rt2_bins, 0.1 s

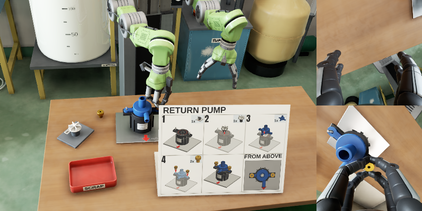R 595 -183 988, -1 0 -100, -51 86 0, 0, tips 19 -3 145, 18 4 147, -18 2 145, -18 -5 146. L 521 102 986, 2 -11 -99, -57 -82 8, 126, tips 18 74 147, 18 -74 147, -18 -74 147, -18 74 147. Base. Camera 1517 -556 1833, -70 29 -65, 33 94 5

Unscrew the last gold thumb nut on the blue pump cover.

0 128 128 128 128 128 173 255 128 128 128 128 128 128 128 128 128 128 128 128 128 128 128 128 128 128 0 128 128 128 128 128 128 128 128 128 128 128 128 128 128 128
